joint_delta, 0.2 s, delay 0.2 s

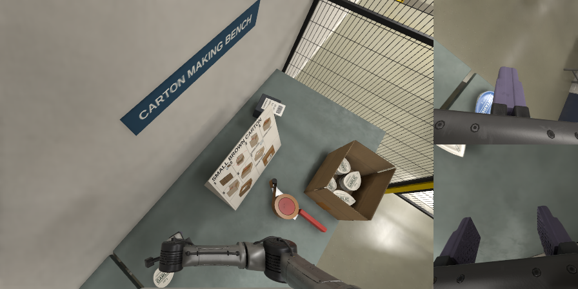R joints 8 -2 -88 95 8 -97 148, 102 133 967, 0 0 -100, 86 52 0, 75. L joints -20 12 -125 104 -19 -58 31, -360 -83 1097, -45 -58 -68, -88 14 45, 0. Torso joints 642. Base. Head 0 69. Camera 216 -1 1766, 36 0 -93, 0 -100 0

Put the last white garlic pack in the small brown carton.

R500501500502500500500500 L500499500499500500500501 B449543555
